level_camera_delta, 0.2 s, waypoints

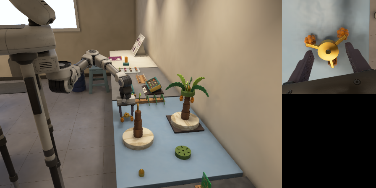R -90 635 1083, 1 100 0, -98 1 -18, 61. Base. Camera 674, 0 41 91, 100 0 0

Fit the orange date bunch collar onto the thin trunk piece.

R500500500500500500460 B500500500
